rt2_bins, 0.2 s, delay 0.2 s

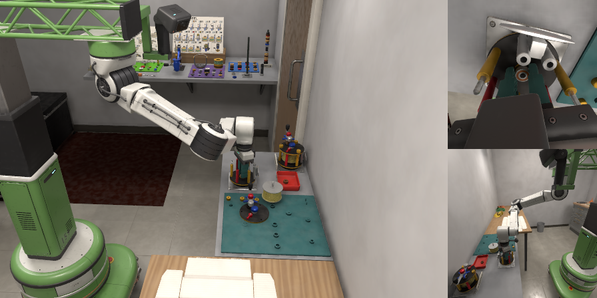R 751 170 44, 0 0 -100, 44 -90 0, 20. Base. Camera 784 -1064 897, -8 86 -51, 100 10 1

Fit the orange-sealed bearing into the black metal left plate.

0 128 128 124 128 128 128 255 128 128 128
